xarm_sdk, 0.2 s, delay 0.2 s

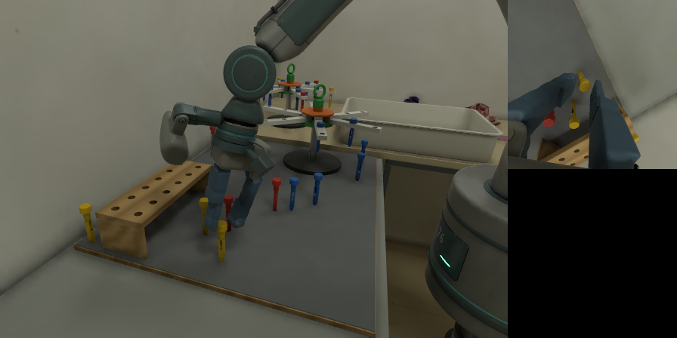R 625 201 101, 19 15 -97, 78 57 24, 28. Base. Camera 485 648 409, 15 -90 -41, -98 -18 3
arm.set_servo_cartesian([624.6, 201.0, 100.8, 166.0, -0.3, 126.4])
arm.set_gripper_position(265)
base.move(0.0, 0.0, 0.0)

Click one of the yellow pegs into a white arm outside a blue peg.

arm.set_servo_cartesian([623.3, 200.3, 95.7, 165.9, -0.2, 126.4])
base.move(0.0, -0.1, 0.0)
